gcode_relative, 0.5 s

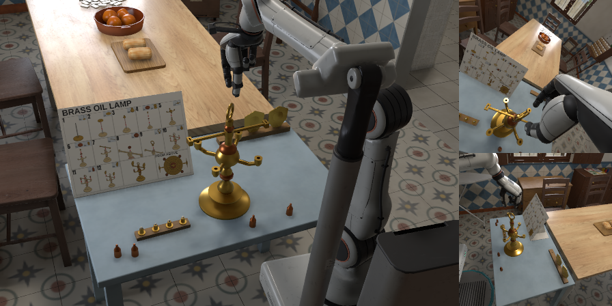R 551 180 1207, -16 1 -99, 99 0 -16, 26, tips 21 34 177, 22 99 178, 9 62 105, -14 57 94, -30 55 85. Camera -686 578 1975, 75 -24 -62, -27 -96 5

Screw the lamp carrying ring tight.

G91 G1 X4.7 Y-1.6 Z-27.8 A-0.7 B-1.7 C16.3 S25.1
